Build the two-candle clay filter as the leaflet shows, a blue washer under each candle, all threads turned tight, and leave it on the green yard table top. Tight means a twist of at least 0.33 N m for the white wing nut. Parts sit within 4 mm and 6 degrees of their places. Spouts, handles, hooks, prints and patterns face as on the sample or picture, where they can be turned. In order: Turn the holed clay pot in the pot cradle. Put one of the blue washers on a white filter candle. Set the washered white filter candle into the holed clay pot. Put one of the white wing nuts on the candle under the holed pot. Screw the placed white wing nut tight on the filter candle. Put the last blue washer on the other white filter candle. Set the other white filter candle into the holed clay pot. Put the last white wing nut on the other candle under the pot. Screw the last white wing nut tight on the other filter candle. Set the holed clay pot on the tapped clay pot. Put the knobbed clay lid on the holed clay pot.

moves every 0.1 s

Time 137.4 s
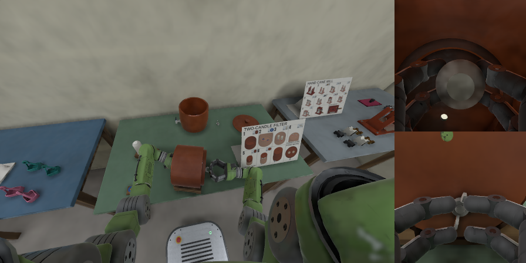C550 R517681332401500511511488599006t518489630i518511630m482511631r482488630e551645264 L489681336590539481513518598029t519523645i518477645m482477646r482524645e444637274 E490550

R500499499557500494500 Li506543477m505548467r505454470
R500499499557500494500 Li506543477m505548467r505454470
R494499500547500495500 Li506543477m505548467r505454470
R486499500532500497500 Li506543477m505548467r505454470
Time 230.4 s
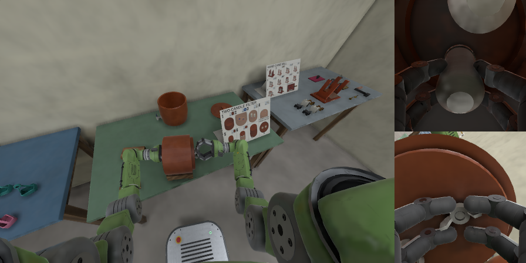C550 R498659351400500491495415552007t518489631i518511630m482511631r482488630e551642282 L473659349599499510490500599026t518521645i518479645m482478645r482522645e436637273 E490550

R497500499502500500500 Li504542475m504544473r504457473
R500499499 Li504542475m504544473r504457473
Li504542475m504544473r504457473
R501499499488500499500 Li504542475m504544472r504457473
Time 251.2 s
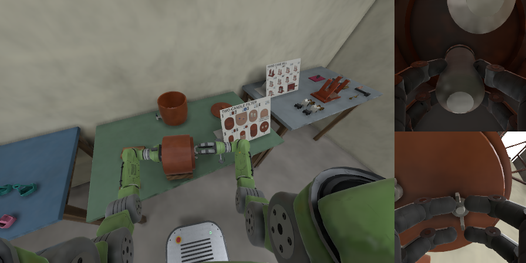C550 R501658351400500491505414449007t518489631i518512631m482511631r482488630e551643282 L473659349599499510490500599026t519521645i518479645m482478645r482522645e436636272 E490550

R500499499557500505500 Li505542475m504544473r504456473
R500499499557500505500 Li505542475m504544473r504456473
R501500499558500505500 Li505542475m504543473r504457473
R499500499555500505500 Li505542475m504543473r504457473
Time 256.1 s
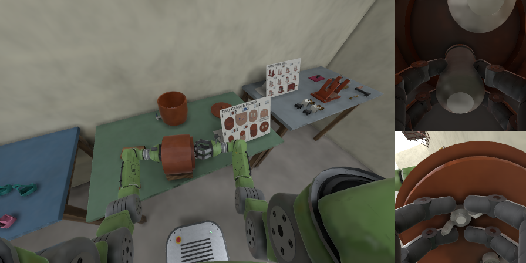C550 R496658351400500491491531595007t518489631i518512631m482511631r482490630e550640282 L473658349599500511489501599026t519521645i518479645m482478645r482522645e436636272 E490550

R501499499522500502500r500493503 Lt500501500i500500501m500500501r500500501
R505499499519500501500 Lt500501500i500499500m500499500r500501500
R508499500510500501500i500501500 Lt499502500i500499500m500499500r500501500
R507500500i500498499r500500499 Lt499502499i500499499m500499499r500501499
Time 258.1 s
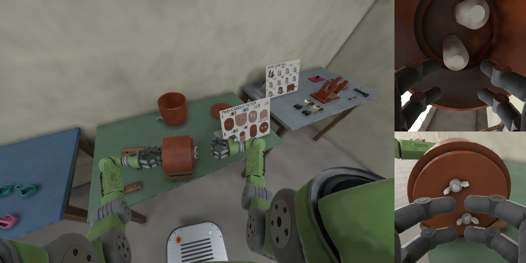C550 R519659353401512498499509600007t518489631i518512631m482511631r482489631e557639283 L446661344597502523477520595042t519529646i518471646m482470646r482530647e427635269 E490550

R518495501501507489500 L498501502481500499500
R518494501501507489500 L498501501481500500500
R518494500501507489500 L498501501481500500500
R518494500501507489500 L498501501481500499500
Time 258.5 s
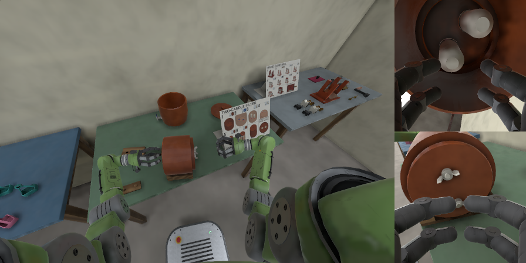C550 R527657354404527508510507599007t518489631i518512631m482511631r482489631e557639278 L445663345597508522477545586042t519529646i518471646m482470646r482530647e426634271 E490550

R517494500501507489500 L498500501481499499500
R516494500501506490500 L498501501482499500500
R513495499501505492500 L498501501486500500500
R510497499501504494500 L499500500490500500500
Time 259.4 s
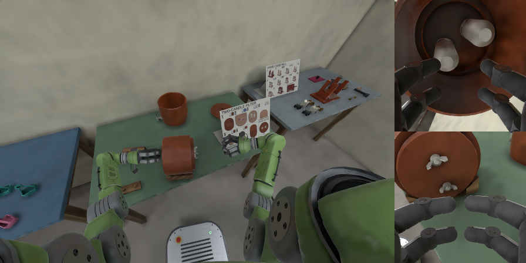C550 R535655355412543519522502598007t518489631i518512631m482511631r482489631e557639274 L444663346597513520477569568042t519529646i518471646m482470646r482530647e425631273 E490550

L500499499
R500495499e500496501 L500495499e499494501
R500487499e500489501 L500487499e499486501
R500479499e500482501 L500478499e500481500
R500473498e501479501 L500473498e501479499
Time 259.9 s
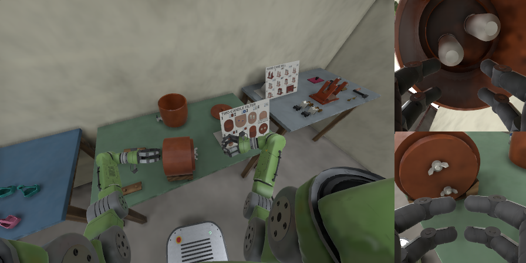C550 R535655355412543519522502598007t518489631i518512631m482511631r482489631e557639274 L444663346597513520477569568042t519529646i518471646m482470646r482530647e425631272 E490550

R501474499e501478501 L500474498e500478500
R501477499e501478501 L500477499e500478501
R500480499e500479501 L500480500e499479502
R500480499e500479501 L500480500e499479501
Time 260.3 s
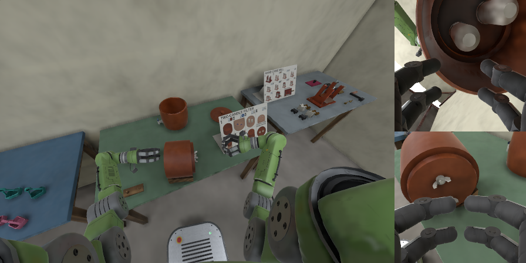C550 R535654355412543519522502598007t518489631i518512631m482511631r482489631e557638275 L444662346597513520477569568042t519529646i518471646m482470646r482530647e425630272 E490550

R500481499e500480501 L501482499e499479501
R500486499e500482500 L501486498e499480502
hold
hold
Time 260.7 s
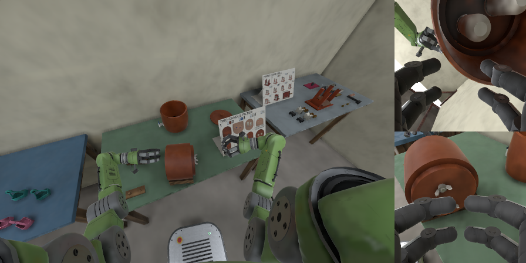C550 R535656355412543519522502598007t518489631i518512631m482511631r482489631e557639275 L444664346597513520477569568042t519529646i518471646m482470646r482530647e425631273 E490550

hold
hold
hold
R504497499500501497500 L500499499496500500500
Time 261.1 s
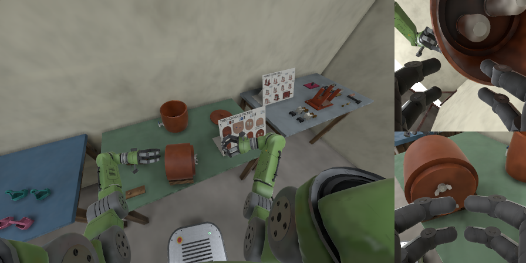C550 R535655355412543519522502598007t518489631i518512631m482511631r482489631e557639274 L444663346597513520477569568042t519529646i518471646m482470646r482530647e425631272 E490550

R509495498501503495500 L500499500492500500500
R513494498501505492500 L500499500488499499500
R516493498501507490500 L501499500484499499500
R519492499501507489500 L501499500482499500500
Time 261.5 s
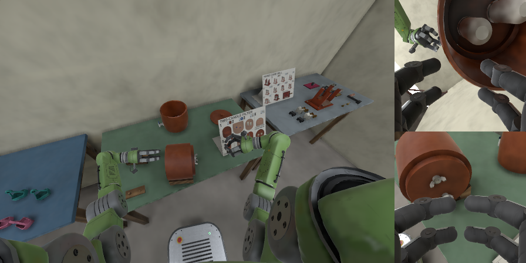C550 R540654355418552525528499596007t518489631i518512631m482511631r482489631e557638273 L445663346597515519477580555042t519529646i518471646m482470646r482530647e424630274 E490550

R519492498501507488500 L501499501482500500500
R519491498501507488500 L501500500482499500500
R520491498501507488500 L501499501482499500500
R520491498502507488500 L501499500482499500500
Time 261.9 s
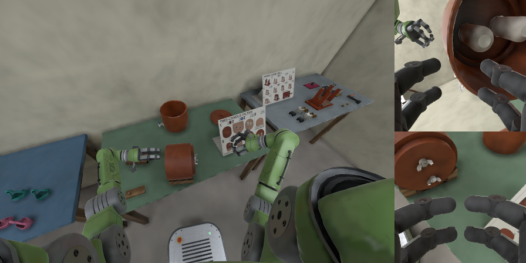C550 R549651355431565534537492592007t518489631i518512631m482511631r482489631e557637271 L445664347597520515476592532042t519529646i518471646m482470646r482530647e424627276 E490550

R519492497501507488500 L501499500482499500500
R519491497501506488500 L501499500482499500500
R518491498501506489500 L501499500483499500500
R515493498501505491500 L501499499486499500500
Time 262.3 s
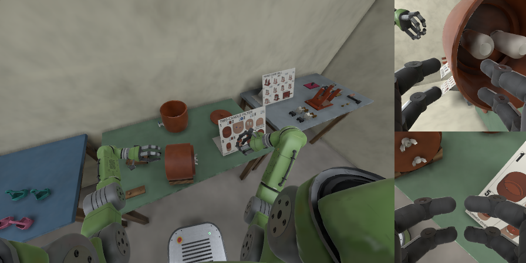C550 R557648355447574541544483588007t518489631i518512631m482511631r482489631e556637270 L445664347597523511476597507042t519529646i518471646m482470646r482530647e423624279 E490550

R512495498500504494500 L501499499490499500500
R507497498500502496500 L501499499495500500500
hold
R500499499
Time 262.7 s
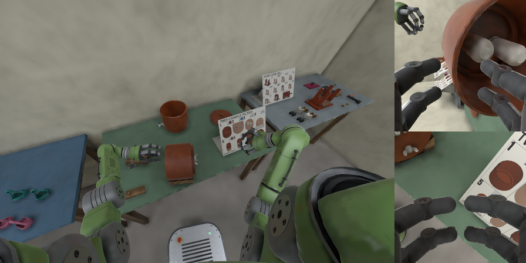C550 R561647354453577543546480587007t518489631i518512631m482511631r482489631e556636270 L445664347597524509476597498042t519529646i518471646m482470646r482530647e423623280 E490550

hold
L502500499t500498500i500502500m500502500r500497500
L508499499t500496500i500504500m500505500r500494500
L516499500t500496500i500504500
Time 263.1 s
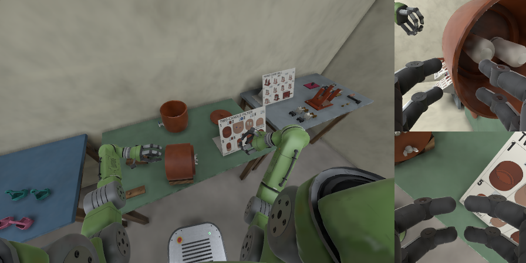C550 R561647354453577543546480587007t518489631i518512631m482511631r482489631e556636270 L448664347597524509476597498037t519527646i518473646m482473646r482526647e424623279 E490550

L525499501t500496500i500504500m500505500r500494500
L532499502t500496500i500504500m500505500
L535499502t500499500i500501500m500501500r500499499
L534499502t500493498i500510497m500510497r500489496
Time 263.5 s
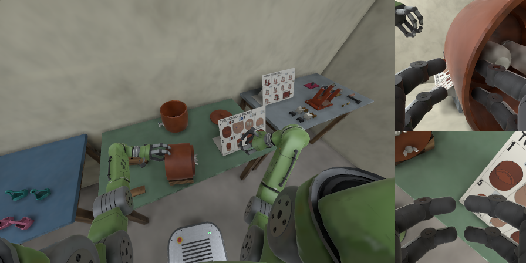C550 R561647354453577543546480587007t518489631i518512631m482511631r482489631e556636270 L461664349597524509476597498030t519523646i518477646m482477646r482522646e430626276 E490550

L529499502t500499500i500502500m500502500r500499500
L523499501t500496499i500506498m500507498r500494498
L516499500t500490497i500514495m500515495r500486495
L510499500t500501501i500498501m500497501r500503501
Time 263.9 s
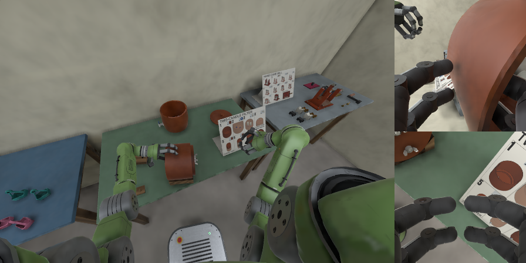C550 R561647354453577543546480587007t518489631i518512631m482511631r482489631e556636270 L470664350597524509476597498011t519515644i518488643m482489643r482512643e435629274 E490550

L504499500
Lm500489504r500511504
Lr500505502
Lm500499500
Lt500497500i500502501m500503500r500497500
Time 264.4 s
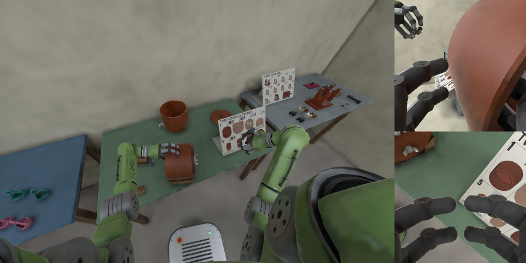C550 R561647354453577543546480587007t518489631i518512631m482511631r482489631e556636270 L470664350597524509476597498026t519521647i518479646m482479647r482522647e435629274 E490550

Lt500495500i500504501m500505500r500494500
Lt500495500r500494499
Lt500495500i500506500m500505500r500494500
Lt500495500i500506500m500505500r500494500
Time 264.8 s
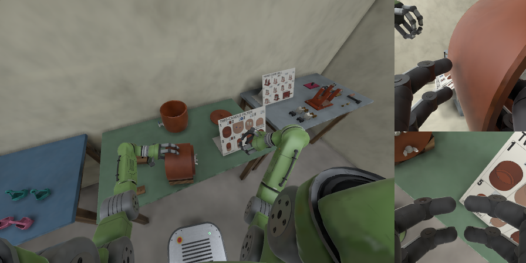C550 R561647354453577543546480587007t518489631i518512631m482511631r482489631e556636270 L470664350597524509476597498014t519515647i518484647m482484647r482515647e435629274 E490550

Lt500495500i500506499m500505500r500495500
Lt500495500i500506500m500505500r500494500
Lt500500499i500506500m500505500r500494500
Lt500501500i500505500m500505500r500499500
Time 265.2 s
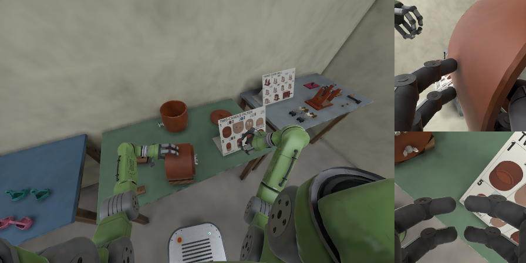C550 R561647354453577543546480587007t518489631i518512631m482511631r482489631e556636270 L470664350597524509476597498007t519512647i518489648m482489647r482511648e435629274 E490550

Lt500492497i500510495m500510496r500489495
Lt500478490i500527484m500526485r500471483
Lt500472485i500534477m500534477r500462475
L500499499r500464476
Lt500472482i500537474m500536474r500461472
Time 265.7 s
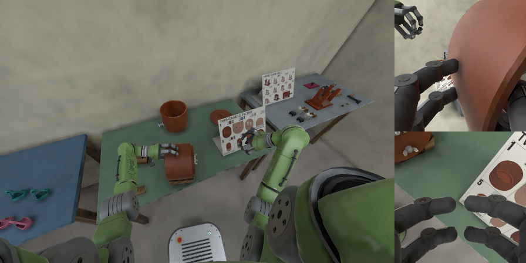C550 R561647354453577543546480587007t518489631i518512631m482511631r482489631e556636270 L470664350597524509476597498002t518510646i518492646m482492646r482509646e435629274 E490550

Lt500469480i500540470m500540470r500458468
Lt501466477i500543465m500543466r500455463
hold
Lt501467477
hold
hold
L498499499
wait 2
L498496499
L498493499
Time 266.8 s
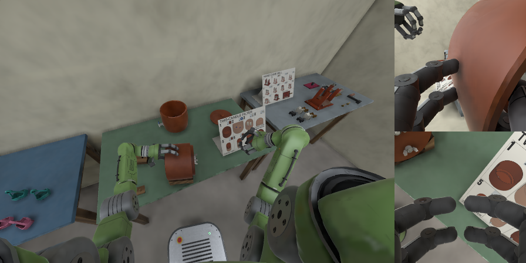C550 R561647354453577543546480587007t518489631i518512631m482511631r482489631e556636270 L470664350597524509476597498001t518510646i518493646m482492645r482509646e435629274 E490550

L498488499
L499484499
L499480499500500501500i500541467m500541467
L499479499500500502500
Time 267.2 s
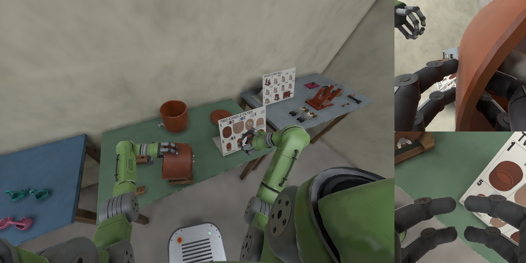C550 R561647354453577542546480587007t518489631i518512631m482511631r482489631e556636269 L470659349596526509474597497000t518509645i518492646m482492646r482509646e436628272 E490550

L499472499500500504500i500543464m500542465
L500470498499500508500
L500468499499500511500
L500469498499500514500
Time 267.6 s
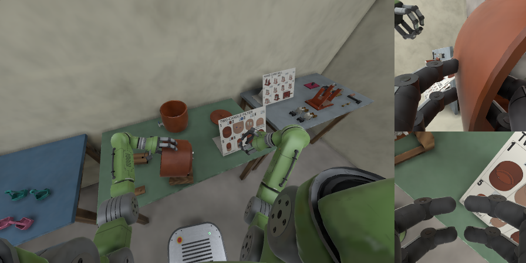C550 R561647354453577542546480587007t518489631i518512631m482511631r482489631e556636269 L470649349592539509462592495001t518509645i518493646m482493645r482509646e437625270 E490550

L500467499499500515500
L500469499499500515500
L499474499499500512500
L499480498500500509500
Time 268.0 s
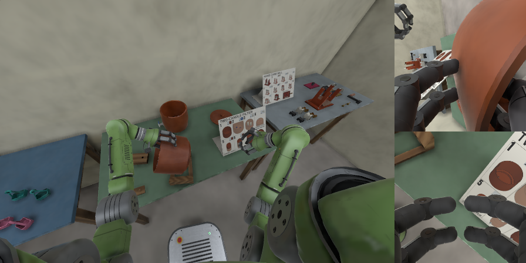C550 R561647354453577542546480587007t518489631i518512631m482511631r482489631e556636269 L470640350582556508444583494001t518510646i518493645m482493645r482510646e439619271 E490550

L499487498500500505500
hold
hold
L495495502501501504500
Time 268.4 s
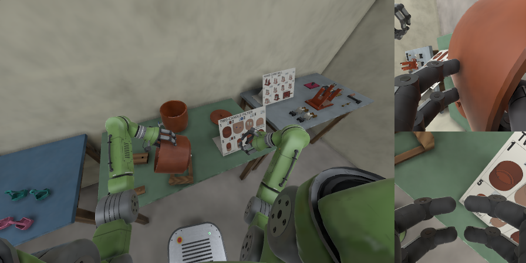C550 R561647354453577542546480587007t518489631i518512631m482511631r482489631e556636269 L470638350581559508442581494001t518510646i518493645m482494645r482510647e439618271 E490550

L490494506502501508500
L484494510503500513500
L479496513503500516500
L476499513502501518500
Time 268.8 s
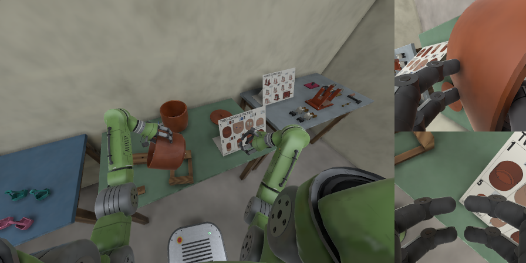C550 R561647354453577543546480587007t518489631i518512631m482511631r482489631e556636269 L463639355569572509428569497001t518510646i518493645m482494645r482511647e439615276 E490550

L475502512502501519500
L474505511501502520500
L474506509501503520500
L473506507501504521500
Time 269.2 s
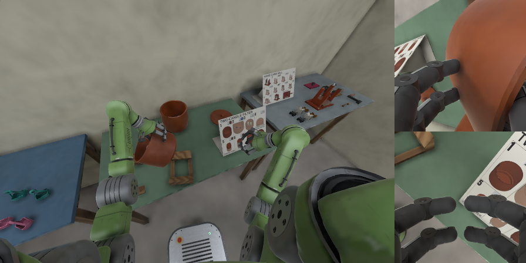C550 R561647354453578543546480587007t518489631i518512631m482511631r482489631e556636269 L452644360549587508413549500001t518511646i518493645m482494645r482511647e438612282 E490550

L472505506501504521500
L472502505501504521500
L472499503501505521500
L472496502502506522500e505496506
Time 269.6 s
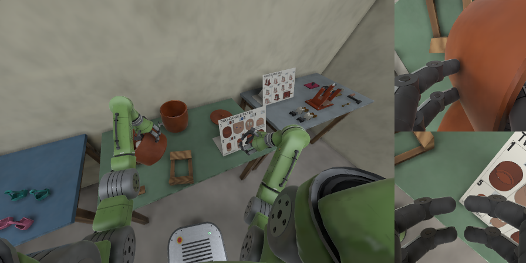C550 R561647354453578543546480587007t518489631i518512631m482511631r482489631e557636269 L440648363527596506404527507002t518510646i518493645m482493645r482511647e439611286 E490550

L471493501502507522500e506496503
L472489499503508522500e506498502
L471486498503508522500e506499502
L471481497504508522500e506499499
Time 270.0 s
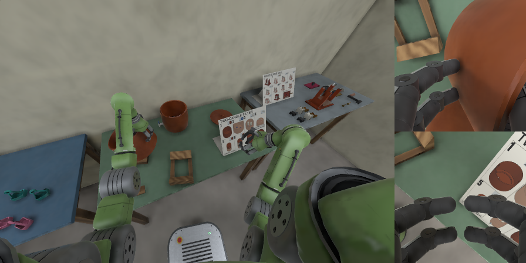C550 R561646354453577543546480587007t518489631i518512631m482511631r482489631e557636269 L428646364504600507402503518002t518510646i518493645m482493645r482510647e439610287 E490550

Re501499502 L471477496505508522500e506505497
L473474494506508522500e506505496
L475472493506508521500
L479472493505507518500
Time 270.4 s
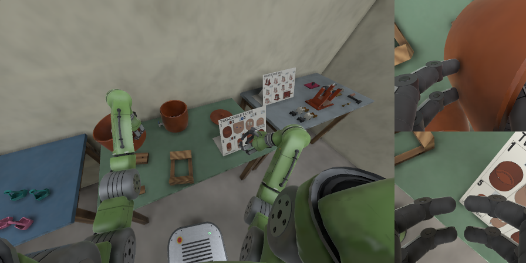C550 R561646354453578542546480587007t518489631i518512631m482511631r482489631e557636268 L416638363484598513406481529002t518510646i518492645m482493645r482510647e440611286 E490550

L485477494505505515500
L493484495
L498489497503501508500
L501493497
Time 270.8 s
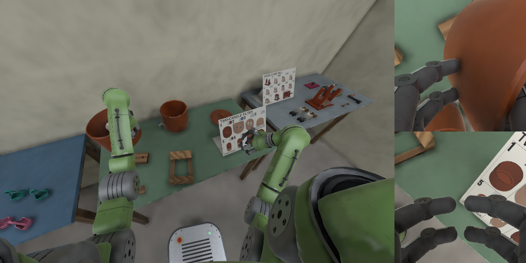C550 R561646354453578542546480587007t518489631i518512631m482511631r482489631e557636269 L412635362479596516408475532002t518510646i518492646m482492645r482510647e440611285 E490550

hold
hold
B503497499
B509490497
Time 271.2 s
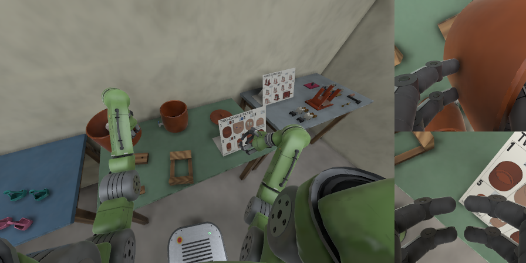C550 R561646354453578543546480587007t518489631i518512631m482511631r482489631e557636269 L413635362479597516408475531002t518510646i518492646m482492645r482510647e440612285 E490550

B515483494
B521476491
B527469488
B533463486
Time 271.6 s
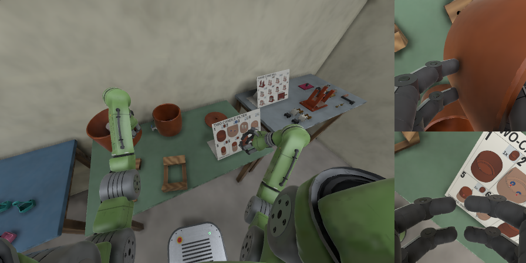C550 R562646355453578543546480587007t518489631i518512631m482511631r482489631e556636268 L413636363479597516408475531002t518510646i518492646m482492645r482510647e439611284 E490550

L505492500 B537458485
L503492498503500508500 B541454484
L502492496504500509500 B543450483
L502491496504500510500 B545448481
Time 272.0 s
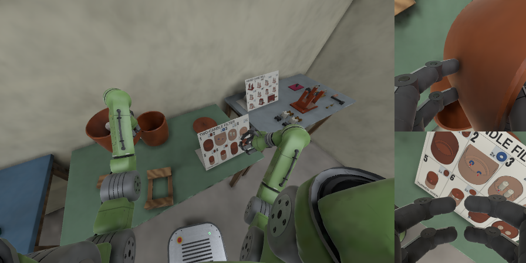C550 R561646354453578543546480587007t518489631i518512631m482511631r482489631e555636266 L413636362477596517409472531002t518510646i518492646m482492645r482510647e438612282 E490550

B546447480
B548446480
B547446481
B546447481
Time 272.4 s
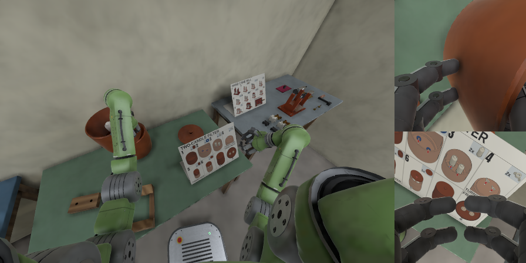C550 R561646354453578542546480587007t518489631i518512631m482511631r482489631e554636266 L412635362475595517409471531002t518510646i518492646m482492645r482510647e438613281 E490550

B543450482
L502492496503500507500 B541453483
L501491495503500508500 B537457485
B533463487
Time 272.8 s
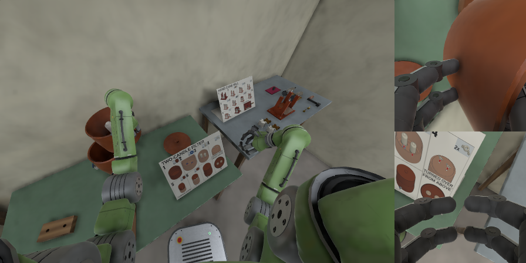C550 R561646353453577542546480587007t518489631i518512631m482511631r482489631e554636266 L412635362474595517410470531002t518510646i518492646m482492645r482509647e438613281 E490550

B528469489
B522475491
B516482493
B510489496
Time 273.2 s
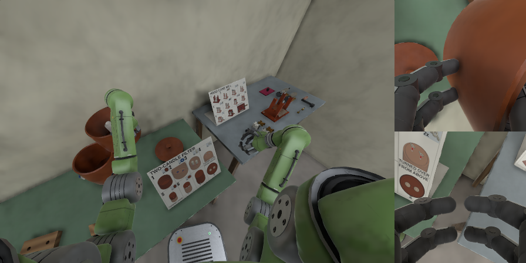C550 R560647353453577542546480587007t518489631i518512631m482511631r482489631e555635266 L412635361474595517410470531002t518510646i518492646m482492645r482509647e439613282 E490550

L499492494
hold
hold
hold
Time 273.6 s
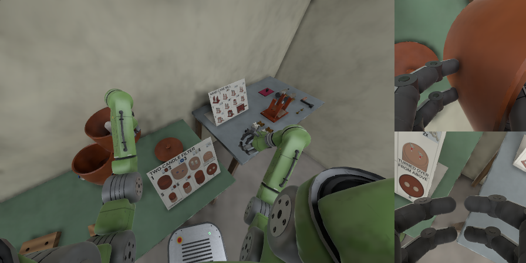C550 R561646354453577543546480587007t518489631i518512631m482511631r482489631e557636269 L412635362474595517410470531002t518510646i518492646m482492645r482510647e441614285 E490550

hold
hold
hold
hold
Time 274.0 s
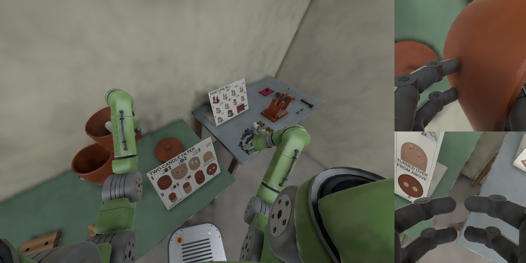C550 R561646354453578542546480587007t518489631i518512631m482511631r482489631e556636268 L412636362474595517410470531002t518510646i518492646m482492645r482509647e441613284 E490550

hold
hold
L500493495
L493493492503503507500
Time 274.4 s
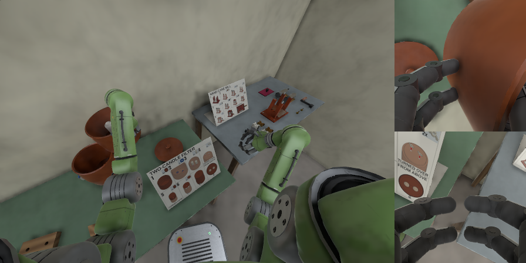C550 R561646354453578543546480587007t518489631i518512631m482511631r482489631e557636269 L412636362474595517410470531002t518510646i518492646m482492645r482509647e441614285 E490550

L484494488504506508500
L474493481504509509500
L467492474505511510500
L462490469505512510500
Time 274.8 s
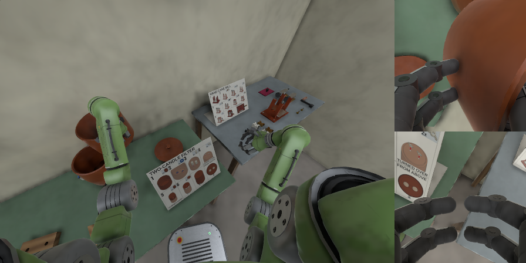C550 R561646354453578542546480587007t518489631i518512631m482511631r482489631e557636268 L399636354473593523417465543002t518510646i518492646m482492645r482509647e437618278 E490550

L462490467504513509500
L463492467503512509500
L464494468502512509500
L463496468501512508500
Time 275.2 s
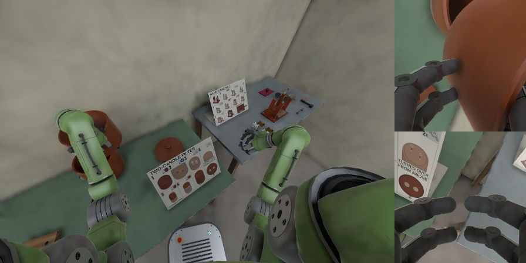C550 R561646354453578543546480587007t518489631i518512631m482511631r482489631e557636269 L383636342474593527427463558002t518510646i518492646m482492645r482509647e431623271 E490550

L464497468501512507500e481506488
L465498468501511506500e481505489
L468498470501511506500e482503491
L474497474501509507500e485502493
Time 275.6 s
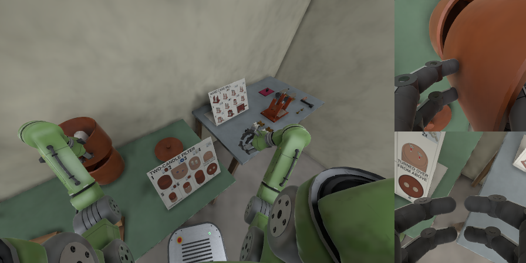C550 R561645354453578543546480587007t518489631i518512631m482511631r482489631e557635269 L367638329478594525438467571002t518510646i518492646m482492645r482509647e424623266 E490550

L482495481502507506500e488502495
L493492489e492502497
Le496503499
hold
